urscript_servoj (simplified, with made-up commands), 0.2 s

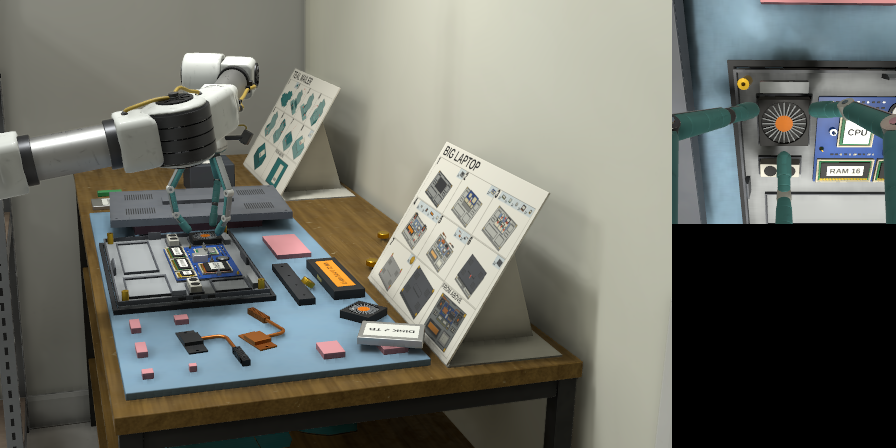R joints 114 8 -87 75 -83 97 9, 583 116 56, 0 -1 -100, -52 -86 1, 56, tips 0 -34 199, 30 17 199, -30 18 200. Torso joints 162. Base. Camera 255 -1649 553, 31 91 -27, 95 -32 1
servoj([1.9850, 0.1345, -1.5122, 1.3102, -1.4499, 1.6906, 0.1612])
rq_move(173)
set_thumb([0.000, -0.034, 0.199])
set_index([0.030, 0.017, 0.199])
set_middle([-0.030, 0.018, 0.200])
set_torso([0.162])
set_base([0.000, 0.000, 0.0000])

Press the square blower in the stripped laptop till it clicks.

servoj([1.9867, 0.1374, -1.5107, 1.3180, -1.4473, 1.6933, 0.1668])
rq_move(202)
set_thumb([0.000, -0.022, 0.199])
set_index([0.020, 0.011, 0.199])
set_middle([-0.020, 0.012, 0.200])
set_base([0.000, 0.000, -0.0001])
